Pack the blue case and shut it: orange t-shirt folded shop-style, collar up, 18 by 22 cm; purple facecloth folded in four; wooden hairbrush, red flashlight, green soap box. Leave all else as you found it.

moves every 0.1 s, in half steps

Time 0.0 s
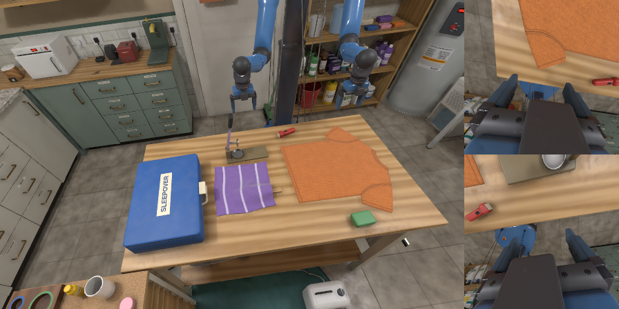C549 R504669470500600500401500487094e532635541 L630670464500600500401500487094e644629541

hold
B501497500
B504491500
B507482500
B511472500
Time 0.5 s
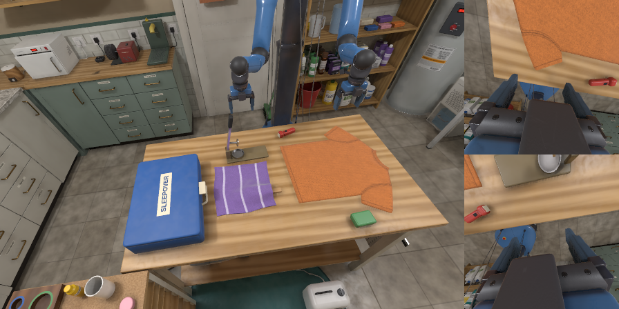C549 R500669468499600500401499487094e529635539 L625670462499600500401499487094e640629538

B515464500
B518457500
B519451500
B521445501
B523442501
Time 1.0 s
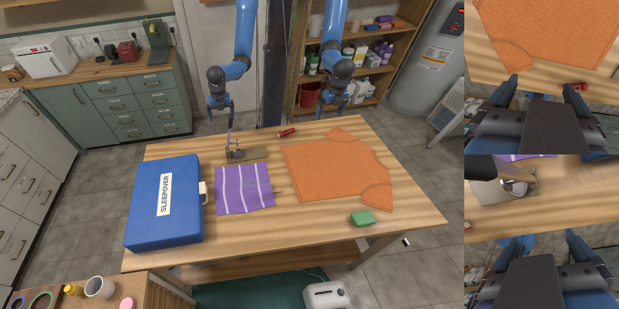C549 R474669453500600500401500487094e505635526 L599670447500600500401500487094e616629525

B524440500
B525439500
B525439501
B524440501
B522443500
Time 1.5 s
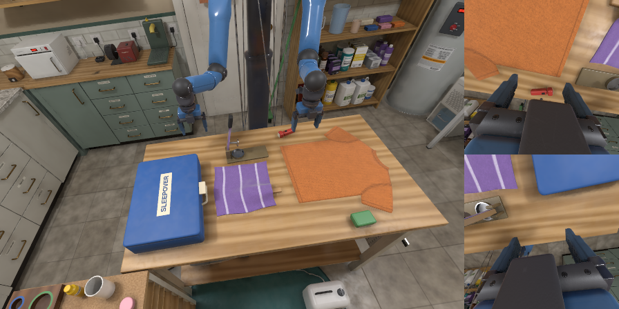C549 R442670435500600500401500487094e473635508 L568670429500600500401500487094e585629508

B521448500
B518455500
B515461500
B512469500
B510477500
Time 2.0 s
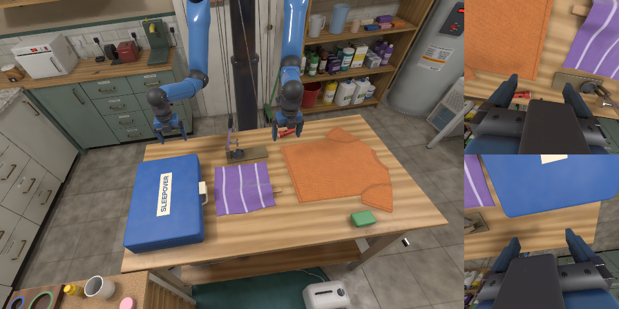C549 R421670423500600500401500487094e451635495 L547670418500600500401500487094e562629495

B506486500
hold
hold
B500499500
B501498500
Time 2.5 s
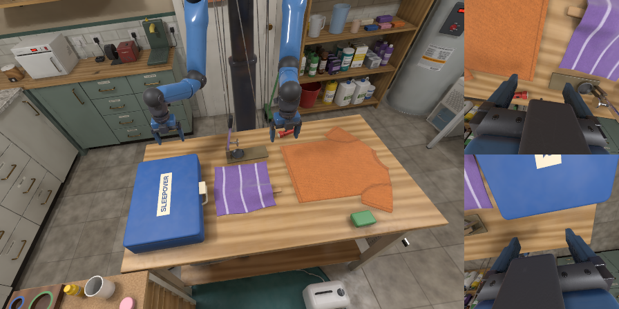C549 R420669423500600500401500487094e447635493 L545670417500600500401500487094e559629493

L497500499 B501497500
B502496500
R496502497 B502494500
B502494500
B502494500
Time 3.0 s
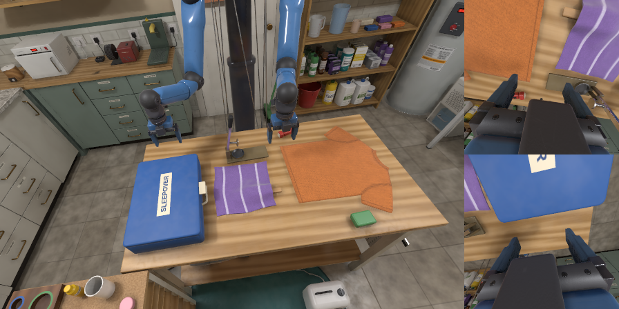C549 R416670421500600500401500487094e445635492 L542670415500600500401500487094e556629492

B503494500
B503493500
B503492500
B503492500
B504491500
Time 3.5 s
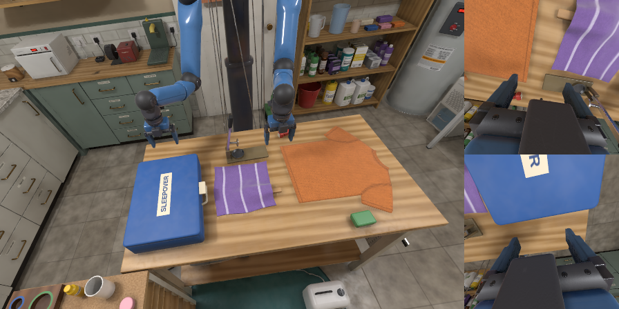C549 R413670419500600500401500487094e441635490 L538670413500600500401500487094e553629490

B504491500
B504491500
B504491500
B504490501
B504490501
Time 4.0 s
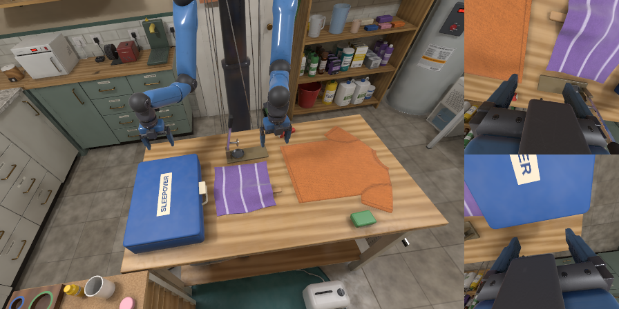C549 R408669416500600500401500487094e436635487 L534670410500600500401500487094e548629487

B504490500
B503490499
B503490500
B504491500
B504491500
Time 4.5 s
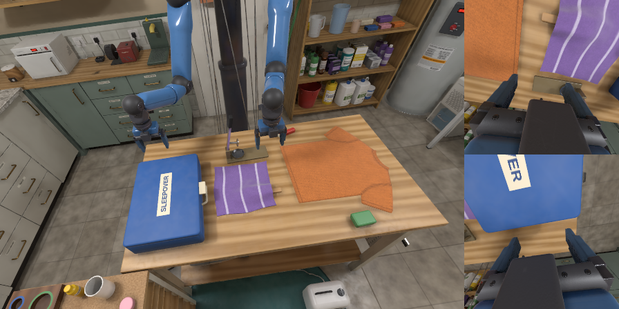C549 R403669413500600500401500487094e431635484 L528670407500600500401500487094e543629484

B503492500
B503492500
B503492500
B503493500
B503494500
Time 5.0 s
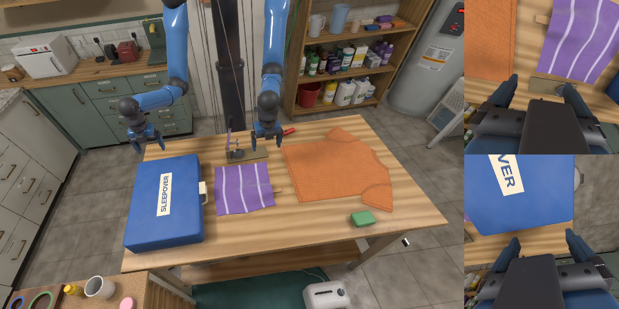C549 R399670411500600500401500487094e427635482 L524670405500600500401500487094e539629482

B502494500
B502495500
B502496500
B502497500
B501497500
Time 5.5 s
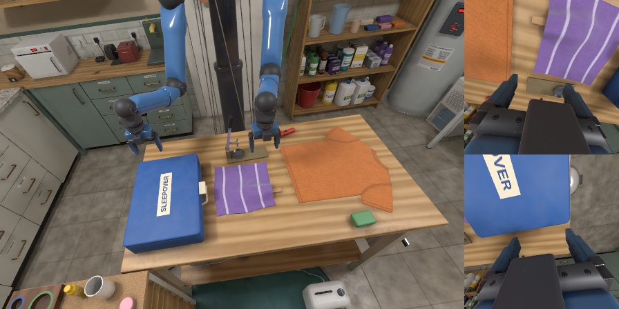C549 R397670409500600500401500487094e425635480 L522670404500600500401500487094e536629480

hold
hold
hold
hold
hold
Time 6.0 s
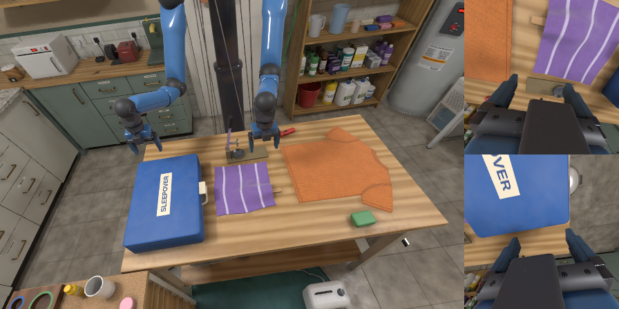C549 R396669409500600500401500487094e424635480 L522670404500600500401500487094e536629480

hold
hold
hold
hold
hold
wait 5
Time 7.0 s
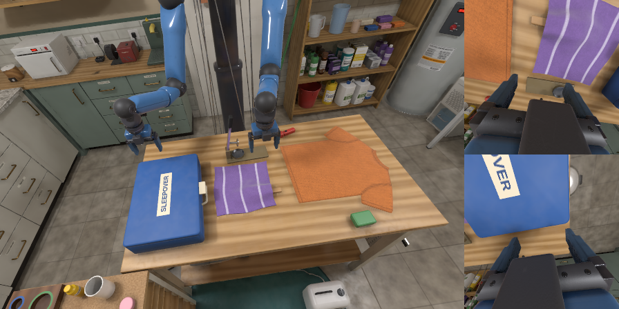C549 R396669409500600500401500487094e424635480 L522670404500600500401500487094e536629480

hold
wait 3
R531500478500512500500
R562500456500526500500
R573500450500530500500
R571502451500530500500
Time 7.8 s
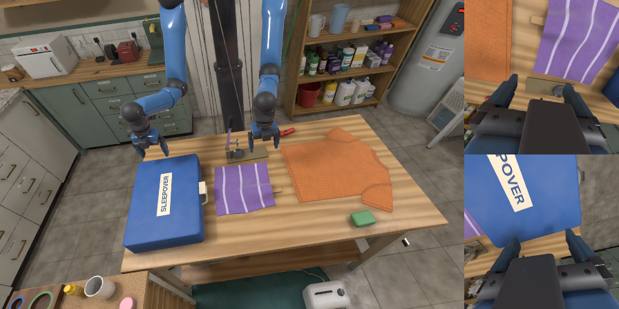C549 R407670402500600500400500502094e427634475 L522670404500600500401500487094e536629480

R567502453500530500500
R563502457500530500497
R560502459499530498500
R557502459499530498496
R556502461500530500500
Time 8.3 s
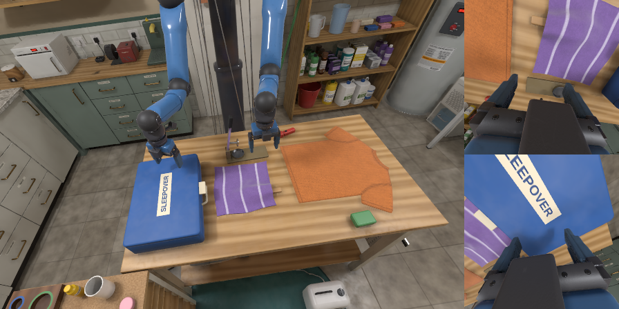C549 R425671389500600501405500531090e433630466 L522670404500600500401500487094e536629480

R555502462498530501500
R551504464497530499500
R549504468499530498500
R543504471500530500500
R542506472500530500497
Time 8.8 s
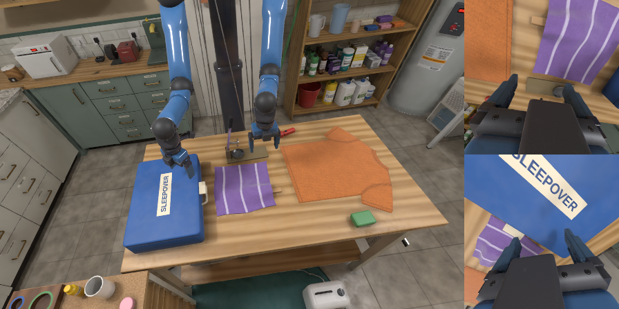C549 R437672381500600501417500555090e438625459 L522670403500600500401500487094e536629480

R539506476499530498500
R536504478497530499500
R532506480498528501500
R529504482500528500500
R524506486500530500500
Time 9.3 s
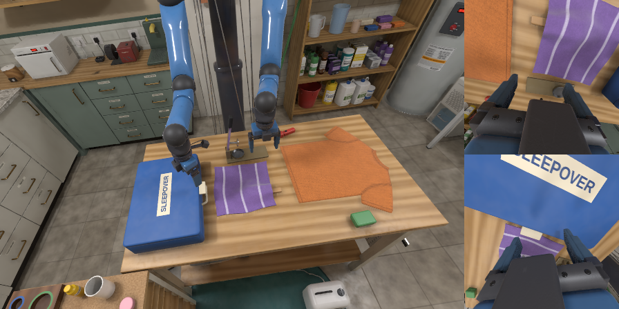C549 R447674374500600500436500577087e442620453 L522670404500600500401500487094e536629480

R521506488500530500500
R518506492499528498500
R517506493499526498500
R513508495500522500500
R513510495498520501497
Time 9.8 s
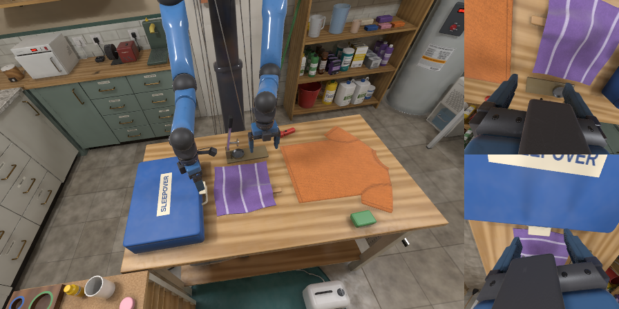C549 R453676371500600500460500592087e444617450 L522670404500600500401500487094e536629480

R512510498500520500500
R511510499500520500500
R510512497500518500500
R508514498500520500500
R505512497500520500500
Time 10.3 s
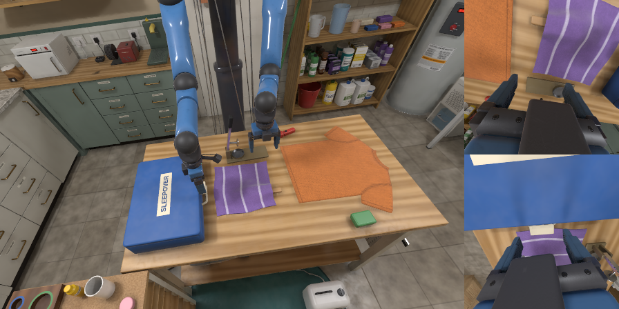C549 R456679370500600500479500598084e446616449 L522670404500600500401500487094e536629480

R502512499500518500500
R500508500
hold
hold
hold
R501500502500502500500
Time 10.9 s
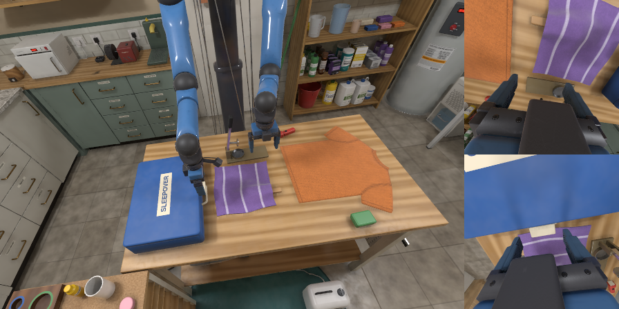C549 R456681370500600501487499599084e446615448 L522670404500600500401500487094e536629480

R501502502500502500497
R501510502
R501518502498500501494
R501520502
R500522500499500498494
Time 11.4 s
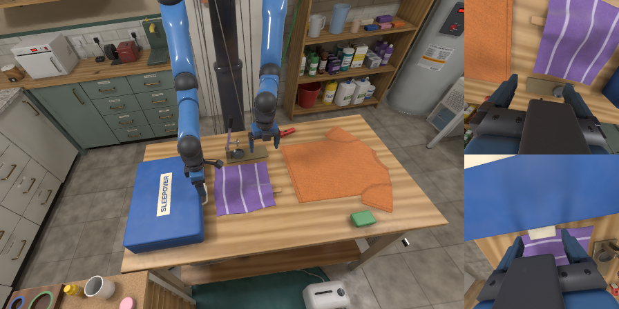C549 R457684370500600500488500599078e446616449 L522670404500600500401500487094e536629480

R500522500
R498522501500500500497
R501522502
R501520502
R500510500
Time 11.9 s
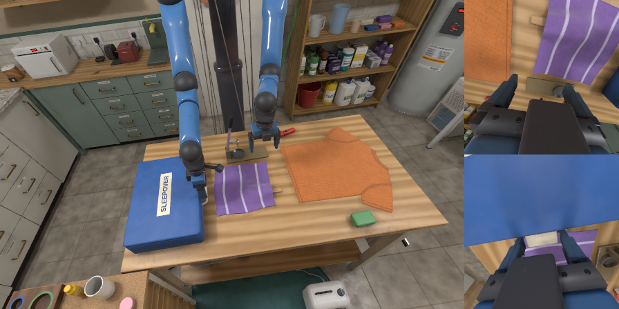C549 R457691370500600500488500599072e446614447 L522670404500600500401500487094e536629480

R500502500
hold
hold
R500498500500500500496
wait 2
R501500502500500500496
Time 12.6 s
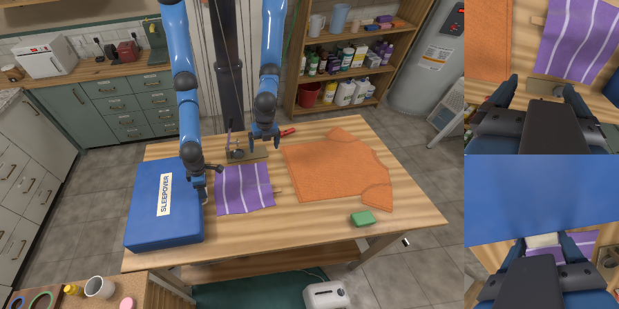C549 R457691370500600500488500599068e446614447 L522670404500600500401500487094e536629480

R501500502500500500496
R498500501500500500496
R498500501498500501496
R500498500498500501496
R500498500500500500496
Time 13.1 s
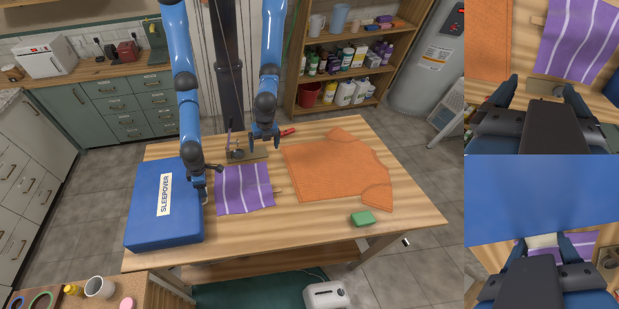C549 R456692370500600499488500599060e446615448 L522670404500600500401500487094e536629480

hold
R500498500500500500496
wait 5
R500494500
R499490498
R499486498
R499486498499500503500
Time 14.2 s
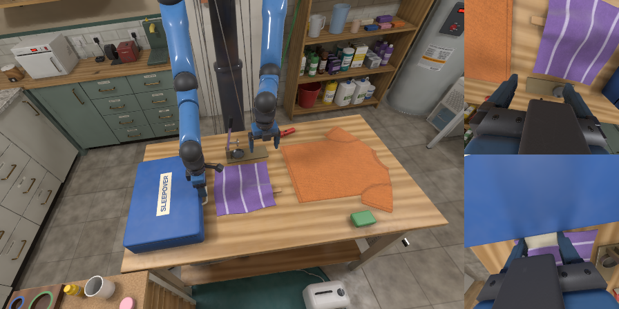C549 R456690370500600500488500599060e446615448 L522670404500600500401500487094e536629480

R499486498
R498486497497502504500
R498486497497502504500
R499486498
R499486498497502504500
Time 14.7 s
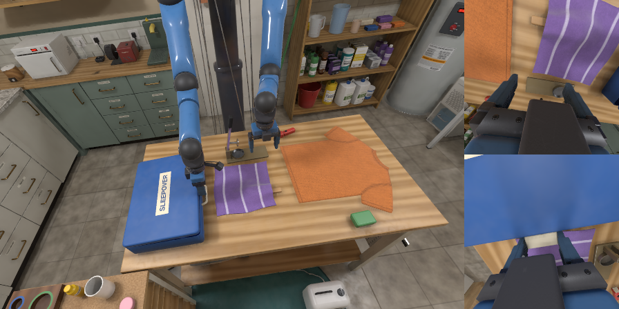C549 R456687370498600500487500599060e446615448 L522670404500600500401500487094e536629480

R499486498
R499486498499502503500
R499488498500500504500
R499490498
hold
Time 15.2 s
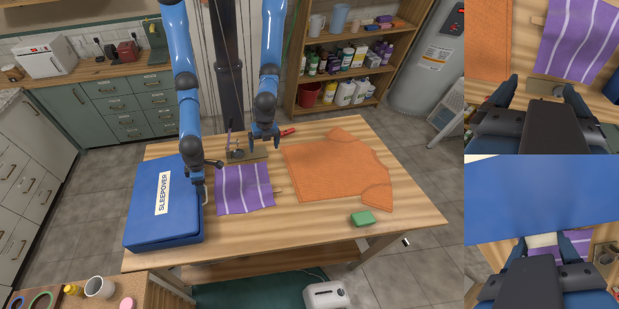C549 R456684370496600500488500599060e447615449 L522670404500600500401500487094e536629480

hold
hold
R496480500499500507500
R494464501499500510500
R492460502500500512505
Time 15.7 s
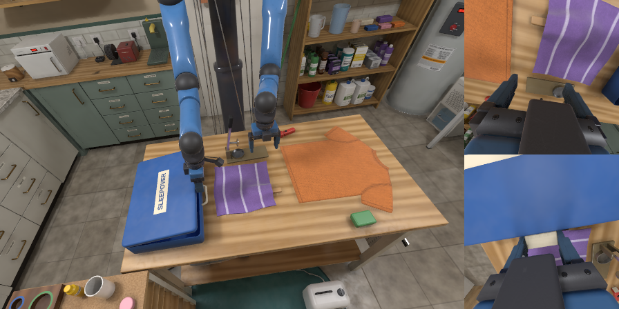C549 R455679370492600499488500599060e447616449 L522670403500600500401500487094e536629480

R491462500500500512500
R491462500499500510500
R488462500497500511500
R488462500498500513500
R487462501500500512500
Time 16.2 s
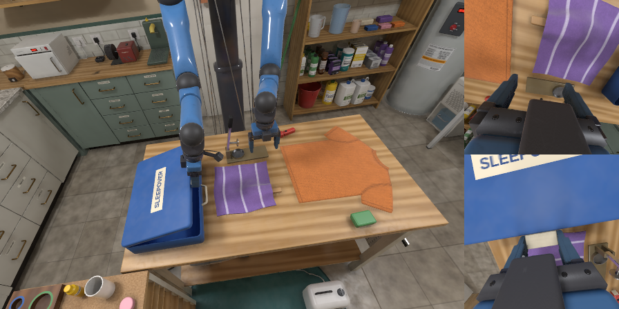C549 R452670369484599498488500599059e448616449 L522670403500600500401500487094e536629480

R486462499498500513500
R484464500499500514500
R484464500499500514500
R483464498497500515500
R481464499497500515500
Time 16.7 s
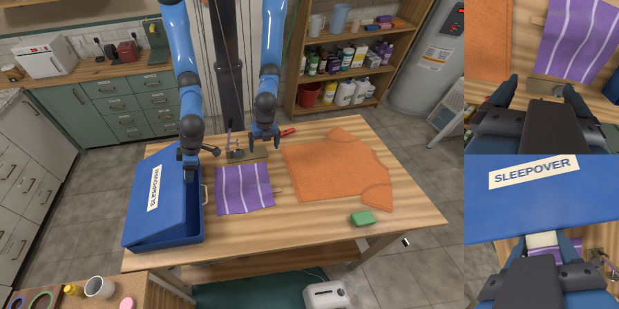C549 R448660369472596496488500599060e449615449 L522670403500600500401500487094e536629480

R481464499498500517500
R481466499498500517500
R480466497498500517500
R478464498499500514500
R478464498497500515500
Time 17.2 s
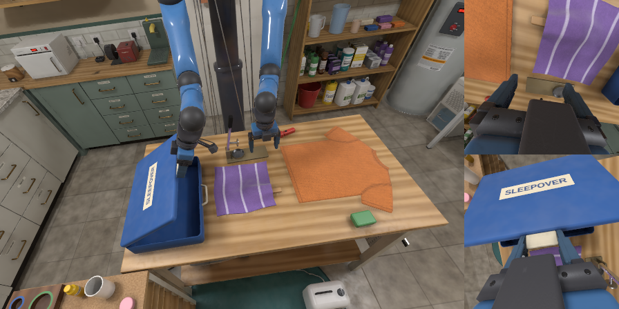C549 R442651368460591495487500599060e450614448 L522670403500600500401500487094e536629480

R477466499497500515500
R477468499498500513500
R476468498499500514500
R476468498499500514500
R476470498498500513500
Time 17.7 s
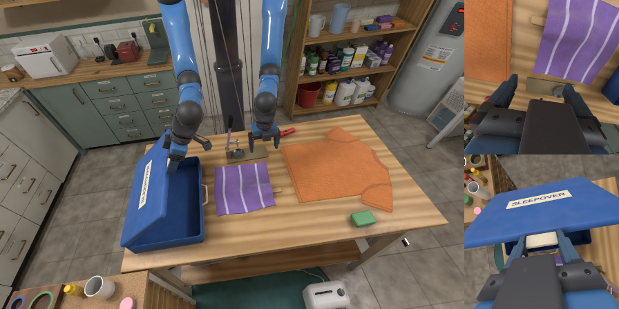C549 R435643367450586494487500599060e450613447 L522670403500600500401500487094e536629480

R473470497498500513500
R473470497498500513500
R473472497498500513500
R473472497499500510500
R474474499499500507500
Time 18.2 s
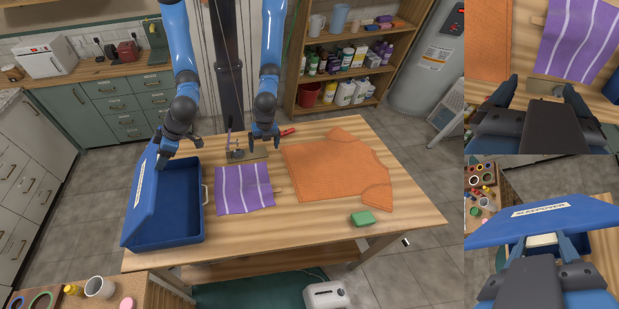C549 R428636366443582493488500599059e449612446 L522670403500600500401500487094e536629480

R484482500498500505500
R496492500
hold
hold
R490486499500500504500
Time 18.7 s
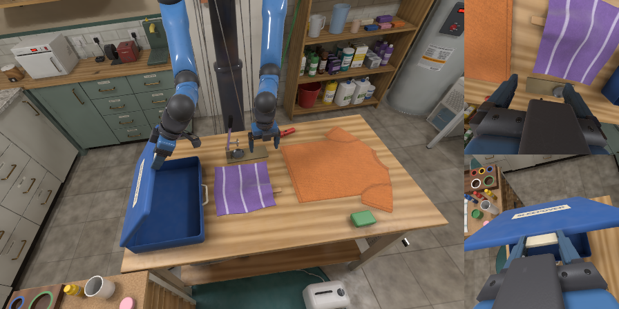C549 R426635366442581493487500599060e448612446 L522670403500600500401500487094e536629480

R478478498498500505500
R473474497498500505500
R471476498
R471476498500498504500
R469476499500500504500
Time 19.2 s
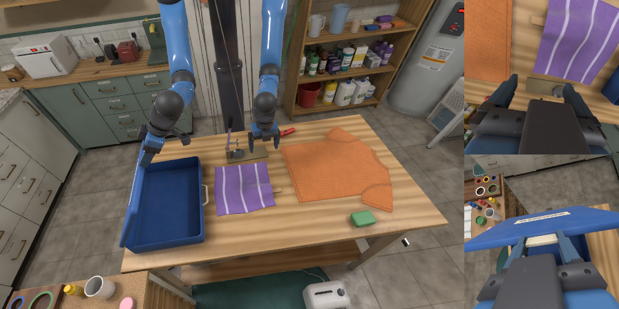C549 R418629365440580492487500599060e445611444 L522670403500600500401500487094e536629480

R469478499498500505500
R469478499
R469480497
R469480497
R469482497
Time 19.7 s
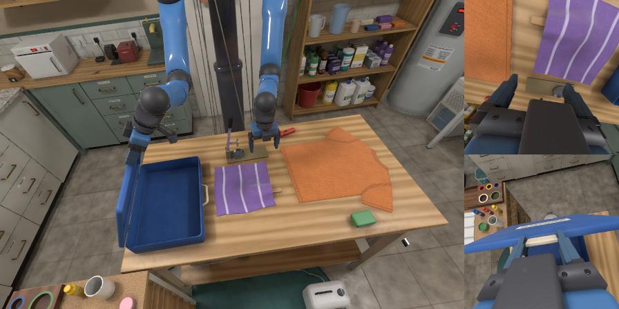C549 R409624364439579492487500599060e441609442 L522670403500600500401500487094e536629480

R469482497
R467484498500500500500
R467484498501500497500
R467484498501500497500
R467486498501500497500
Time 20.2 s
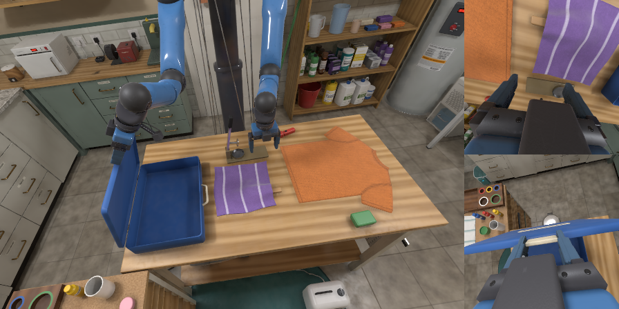C549 R400621363442581492487500599060e436607440 L522670403500600500401500487094e536629480

R467486498501500497500
R467488498501500497500
R467486498
R467486498500500500500
R465488499501500497500
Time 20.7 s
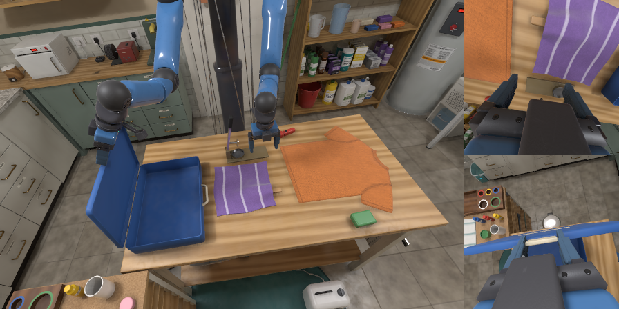C549 R390619361446584493487500599059e430604438 L522670403500600500401500487094e536629480

R467490498501500497500
R467490498501500497500
R465492499501500497500
R464494497500500496500
R467494498501500497500
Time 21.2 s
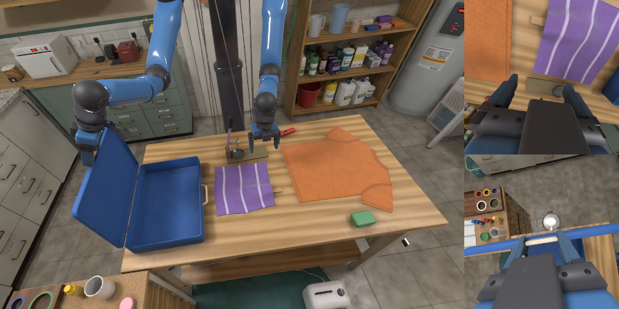C549 R380619360451587493487500599060e424600437 L522670403500600500401500487094e536629480

R465494499501502497500
R467494498501502497500
R479494500
hold
hold
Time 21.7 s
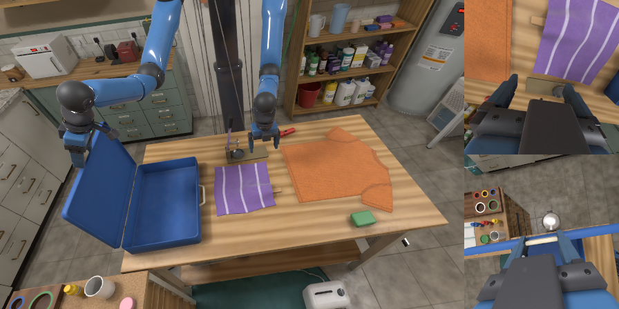C549 R375619359454588494487500599060e419596436 L522670403500600500401500487094e536629480

hold
hold
hold
R500494504
R500492504
